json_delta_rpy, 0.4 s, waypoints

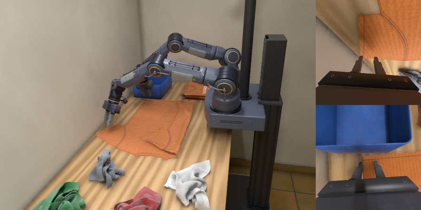R 613 -247 57, -1 -42 -91, -100 2 0, 33. L 714 209 61, 25 40 -88, -84 54 0, 32. Base. Camera 26 1501 809, 26 -87 -41, -96 -26 -5

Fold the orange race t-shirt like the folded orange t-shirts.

{"right": {"position": {"x": 0.7, "y": -5.3, "z": -34.2}}, "left": {"position": {"x": 20.3, "y": 1.7, "z": -38.7}, "rotation": {"roll": 0.0, "pitch": -0.1, "yaw": 0.0}}, "base": {"forward": 0.3, "left": 0.0, "turn_left": 0.0}}
